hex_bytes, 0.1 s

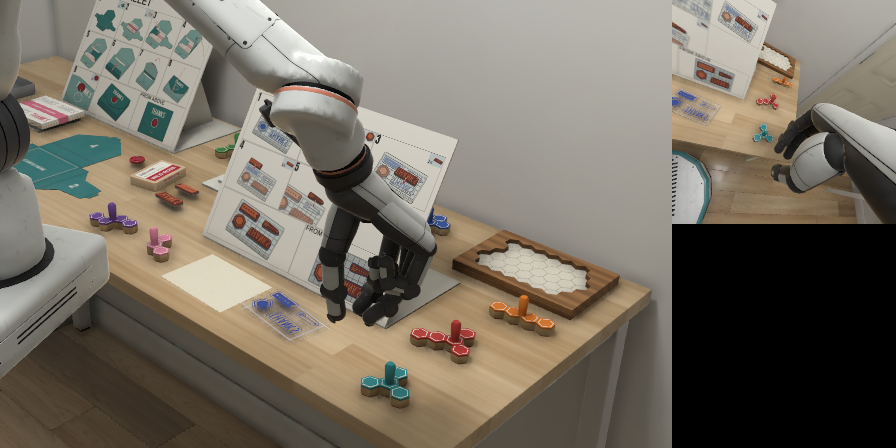R 35 620 992, -22 97 -11, 85 24 47, 20, tips 21 46 177, 33 87 178, 9 87 177, -14 57 94, -31 56 84. Base. Camera 802, 1 46 89, 100 -2 0

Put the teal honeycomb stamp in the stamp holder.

836884839821816860DA5800800800800800800800800800800800800800800800800800800
